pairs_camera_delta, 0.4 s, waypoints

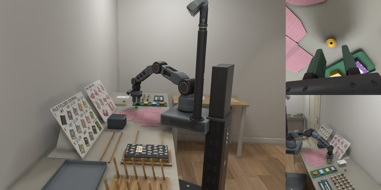R -60 60 2058, 0 98 22, -82 -12 55, 36. Base. Camera 581, 1 -97 -22

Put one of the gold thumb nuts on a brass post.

position x=+0 y=+46 z=+4 rotation rx=+0.1 ry=-0.1 rz=+0.5 | base forward=+0 left=+0 turn_left=+0.0
